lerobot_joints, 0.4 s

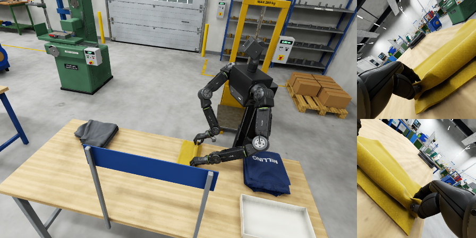R joints 66 -17 -147 78 38 -81 155, 388 32 32, 17 -6 -98, 92 -35 18, 3, tips 15 36 102, 18 53 106, 4 51 105, -11 47 102, -23 48 92. L joints 16 46 -55 78 28 -3 20, 494 240 33, 27 -14 -95, -84 44 -31, 2, tips 13 -37 102, 18 -52 106, 3 -50 105, -11 -46 102, -23 -47 92. Torso joints 921. Base. Camera 947 1139 1155, -26 -77 -58, -96 27 7
{"right_j1.pos": 65.5, "right_j2.pos": -16.9, "right_j3.pos": -147.4, "right_j4.pos": 78.3, "right_j5.pos": 38.0, "right_j6.pos": -80.7, "right_j7.pos": 154.9, "right_grip.pos": 4, "right_thumb_x.pos": 14.9, "right_thumb_y.pos": 36.2, "right_thumb_z.pos": 101.8, "right_index_x.pos": 18.1, "right_index_y.pos": 53.2, "right_index_z.pos": 106.0, "right_middle_x.pos": 3.8, "right_middle_y.pos": 51.2, "right_middle_z.pos": 105.2, "right_ring_x.pos": -10.9, "right_ring_y.pos": 47.0, "right_ring_z.pos": 102.2, "right_little_x.pos": -23.2, "right_little_y.pos": 48.3, "right_little_z.pos": 91.9, "left_j1.pos": 16.3, "left_j2.pos": 45.6, "left_j3.pos": -54.8, "left_j4.pos": 77.9, "left_j5.pos": 27.7, "left_j6.pos": -3.1, "left_j7.pos": 20.4, "left_grip.pos": 2, "left_thumb_x.pos": 12.9, "left_thumb_y.pos": -36.6, "left_thumb_z.pos": 101.8, "left_index_x.pos": 17.8, "left_index_y.pos": -52.0, "left_index_z.pos": 105.8, "left_middle_x.pos": 2.9, "left_middle_y.pos": -50.3, "left_middle_z.pos": 105.3, "left_ring_x.pos": -10.8, "left_ring_y.pos": -45.7, "left_ring_z.pos": 102.4, "left_little_x.pos": -23.4, "left_little_y.pos": -46.8, "left_little_z.pos": 92.2, "t1.pos": 921.4, "forward.pos": 0.0, "left.pos": 0.0, "turn_left.pos": 0.0}

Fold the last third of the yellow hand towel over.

{"right_j1.pos": 65.7, "right_j2.pos": -15.7, "right_j3.pos": -144.7, "right_j4.pos": 80.1, "right_j5.pos": 39.0, "right_j6.pos": -80.6, "right_j7.pos": 154.0, "right_grip.pos": 55, "right_thumb_x.pos": 12.3, "right_thumb_y.pos": 7.2, "right_thumb_z.pos": 104.1, "right_index_x.pos": 17.3, "right_index_y.pos": 68.6, "right_index_z.pos": 105.1, "right_middle_x.pos": 3.2, "right_middle_y.pos": 67.1, "right_middle_z.pos": 104.9, "right_ring_x.pos": -10.8, "right_ring_y.pos": 67.5, "right_ring_z.pos": 102.2, "right_little_x.pos": -24.2, "right_little_y.pos": 67.5, "right_little_z.pos": 91.9, "left_j1.pos": 21.8, "left_j2.pos": 48.6, "left_j3.pos": -61.7, "left_j4.pos": 81.2, "left_j5.pos": 31.9, "left_j6.pos": -11.8, "left_j7.pos": 21.9, "left_grip.pos": 51, "left_thumb_x.pos": 12.8, "left_thumb_y.pos": -9.4, "left_thumb_z.pos": 104.2, "left_index_x.pos": 17.9, "left_index_y.pos": -67.0, "left_index_z.pos": 105.0, "left_middle_x.pos": 3.0, "left_middle_y.pos": -65.5, "left_middle_z.pos": 105.1, "left_ring_x.pos": -10.7, "left_ring_y.pos": -65.4, "left_ring_z.pos": 102.3, "left_little_x.pos": -23.2, "left_little_y.pos": -66.3, "left_little_z.pos": 91.6, "t1.pos": 921.5, "forward.pos": 0.1, "left.pos": -0.1, "turn_left.pos": 0.0}
